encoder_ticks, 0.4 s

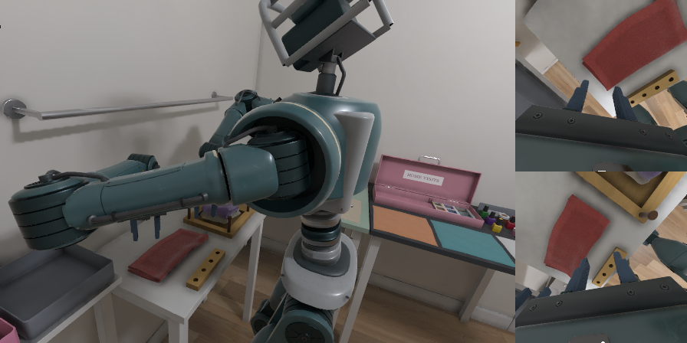R joints 95 21 -118 118 -102 64 -36, 344 -46 142, 6 3 -100, -71 -70 -7, 45. L joints 73 36 -91 104 -106 81 19, 428 122 133, 1 -2 -100, -77 -64 0, 45. Torso joints 467. Base. Camera -44 586 586, 31 -88 -36, -93 -37 10
3132,2287,709,3388,883,2771,1644,45,2878,2460,1011,3231,837,2973,2261,45,467,0,0,2048

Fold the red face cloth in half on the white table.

3148,2199,709,3343,919,2813,1525,45,2872,2447,1037,3173,869,2988,2370,45,465,0,0,2048
